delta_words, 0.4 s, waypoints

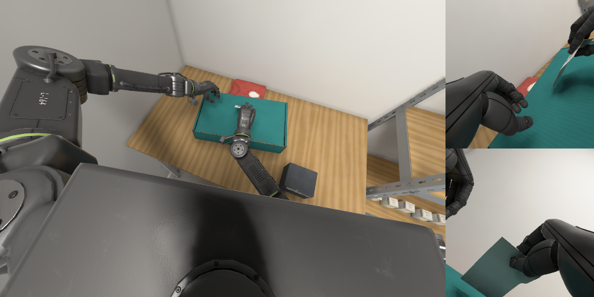R 92 518 420, 17 45 87, 9 -89 44, 0, tips 14 36 104, 17 44 105, 4 45 105, -10 40 101, -23 41 91. L -35 530 483, 36 93 5, -69 30 -66, 13, tips 13 -26 105, 18 -52 106, 3 -52 105, -11 -53 102, -23 -55 91. Base. Camera 1491, 0 91 41, 100 0 0

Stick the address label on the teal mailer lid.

R right 3 down 1 away 12 tipaway 0t505517492i500485493m500494497r500500500l500500500 L right 0 close 1t500500500i500499499m500499501r500499500l500499500 B500500500
